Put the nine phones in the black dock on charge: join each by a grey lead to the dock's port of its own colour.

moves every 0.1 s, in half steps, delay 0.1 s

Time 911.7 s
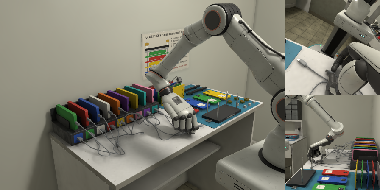C519 R549642517513599502554495416000t524552655i526581656m510564589r485561579l468559572e568517477

R506500494500500500500t500497500i500503500
R504500494t500493500i499506500m500499503r500499502l500499502
R502500496m500499508
R502500498t500497500m499499508r500497508l502498507
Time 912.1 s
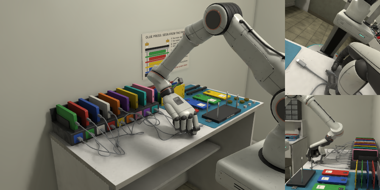C519 R550643516513599502554495416006t524547655i525585656m510563591r485560581l468558573e568516477

Rm499500509r500498506l501499504
Rm500499507r501496506l502498507
Rm500498506r501498505l501499506
Rt500500499m500499504
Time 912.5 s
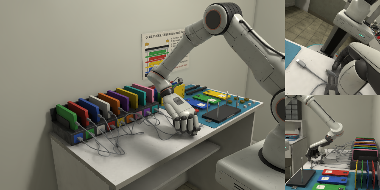C519 R550643516513599502554495416008t524546655i525588656m509562602r486556588l469556580e568516477

Rm500500503r500500503
Rm500501502r500501502l500500501
hold
Rr499501502
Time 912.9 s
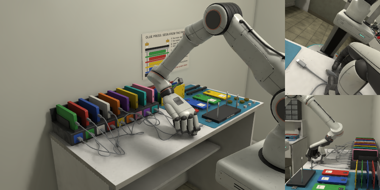C519 R550643516513599502554495416007t524546654i525588656m509561605r486556592l469556584e568516477

hold
Rt501500501
hold
hold
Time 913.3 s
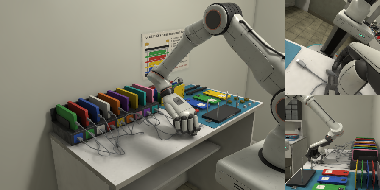C519 R550643516513599502554495416008t524546654i525588656m509561605r486557594l469556584e568516477

hold
Rt500501500
R502500500500502500500t500505500i501496501
R500500500500506500500
